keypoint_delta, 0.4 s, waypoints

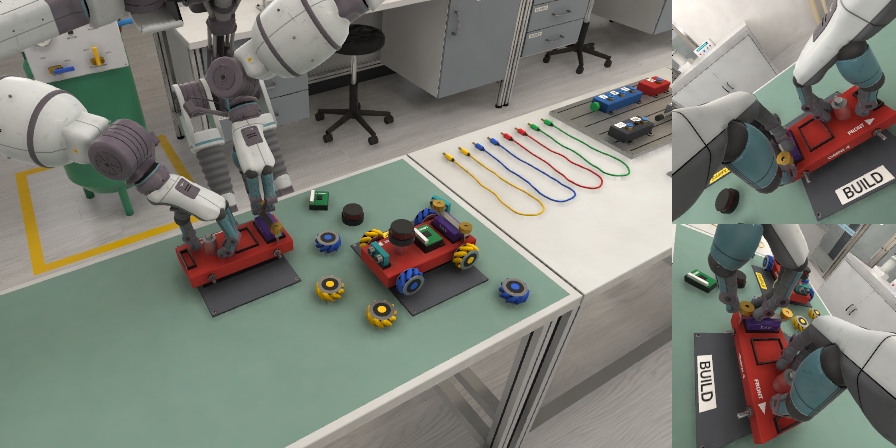R -258 704 782, 0 100 1, 98 0 -18, 39, tips 21 28 154, 34 88 155, 9 87 155. L -171 673 881, 2 100 -4, -47 4 88, 19, tips 22 -37 153, 33 -76 154, 9 -76 154. Base. Camera 780, -1 64 77, 100 1 0

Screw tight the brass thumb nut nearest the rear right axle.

R500512501495500501503500498t500501500i501505501m500500500 L506501498516499487465500514t501485496i500505499m499506497 B500500500
